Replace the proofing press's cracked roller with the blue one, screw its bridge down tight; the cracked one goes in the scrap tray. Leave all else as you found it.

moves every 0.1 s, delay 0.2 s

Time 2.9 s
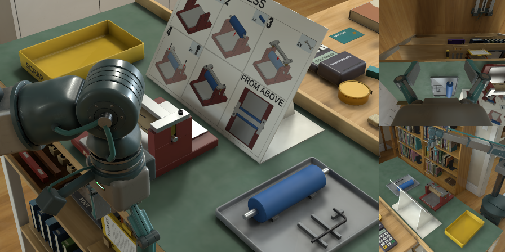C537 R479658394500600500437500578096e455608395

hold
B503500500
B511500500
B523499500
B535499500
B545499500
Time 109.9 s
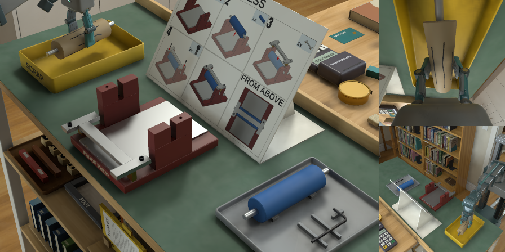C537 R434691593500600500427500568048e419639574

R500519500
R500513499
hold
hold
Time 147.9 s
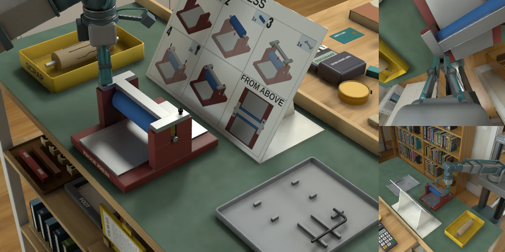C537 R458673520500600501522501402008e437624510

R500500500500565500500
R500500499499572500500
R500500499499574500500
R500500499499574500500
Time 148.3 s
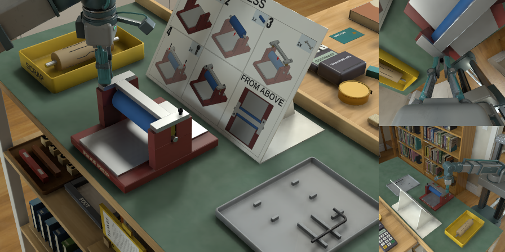C537 R458673520500600501483501401008e437624510

R500500499500575500500
R500500499500575500500
R500500498500575500500
R500500498499575500500
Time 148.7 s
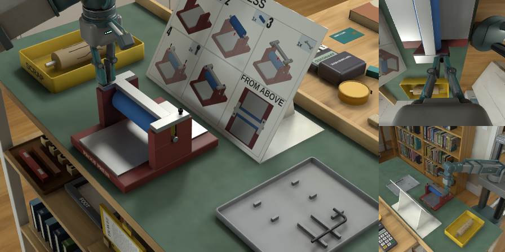C537 R458673520500600501416501446008e436624510

R499500498499575500500
R499500498499575501500
R499500498500574501500
R499500498500574501500
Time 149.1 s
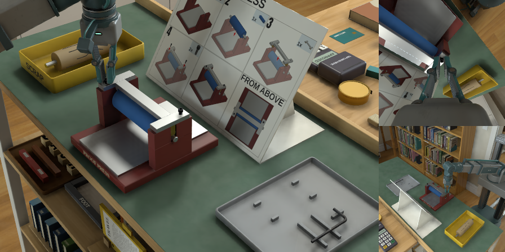C537 R458673520501600500404501526008e436624510

R499500498500574500500
R498500499500575501500
R498500499500575501500
R498500499500575501500
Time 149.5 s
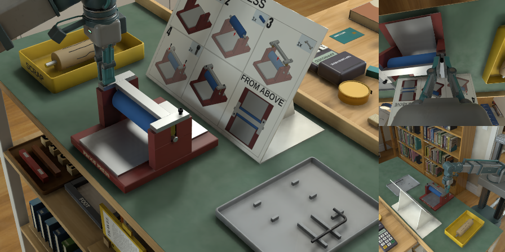C537 R458673520500600500455500589008e437624510

R498500499500575501500
R498500499500575501500
R498500499500574501500
R498500500500574501500
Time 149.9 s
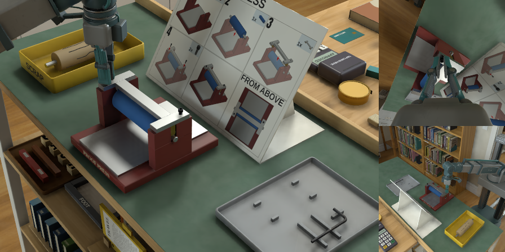C537 R458673520500600500536500593008e437624510

R498500500500574501500
R499500500500575500500
R499500500500575500500
R499500500500575500500
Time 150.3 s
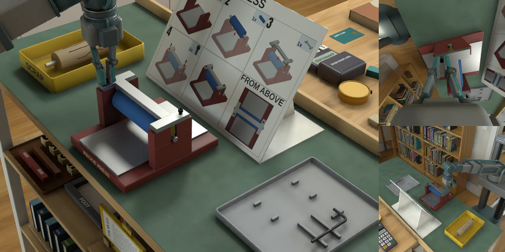C537 R458673520500600500593500536008e437624510

R499500500500574500500
R499500500500571500500
R500500500500551500500
R500500500500529500510
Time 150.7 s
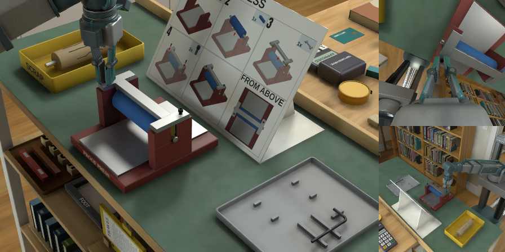C537 R458673520500600500589500454008e437624510

R500500500500511500508
hold
hold
hold
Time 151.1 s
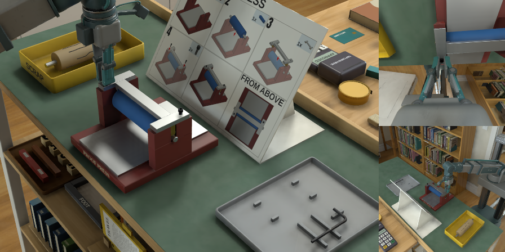C537 R458673520500600500560500420013e437624510

hold
R500500500500477500500
R500500500500454500500
R500500500500435500500
R500500500500428500500
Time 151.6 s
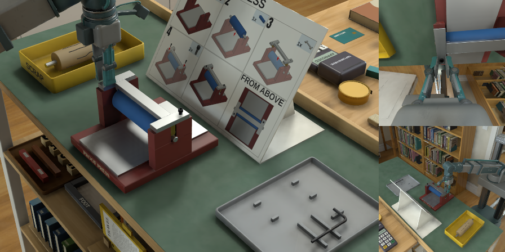C537 R458673520500600500563500423016e437624510

R500500500500426500500
R500500500500425500500
R500500500500425500500
R500500500500425500500
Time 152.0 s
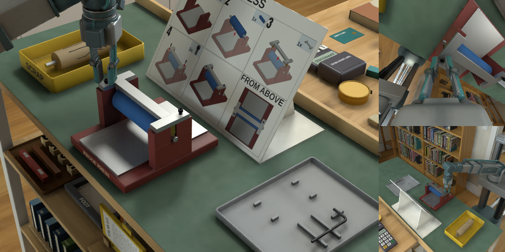C537 R458673520500600500599500487016e437624510

R500500500500426500500
R500500500500426500500
R500500500500426500500
R500500500500425500500
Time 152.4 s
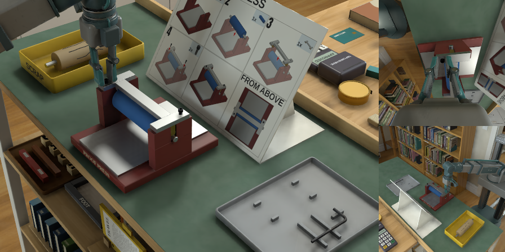C537 R458673520500600500576500565016e437624510

R500500500500425500500
R500500500500425500500
R500500500500425500500
R500500500500425500500
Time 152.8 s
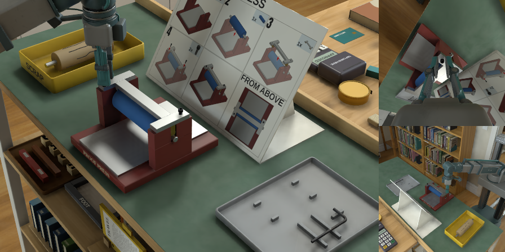C537 R458673520500600500502500600016e437624510

R500500500500426500500
R500500500500426500500
R500500500500426500500
R500500500500425499500
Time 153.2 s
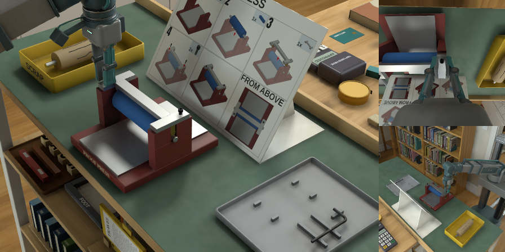C537 R458673520500600500427500569016e437624510

R500500500500425499500
R500500500500425500500
R500500500500425500500
R500500500500425500500
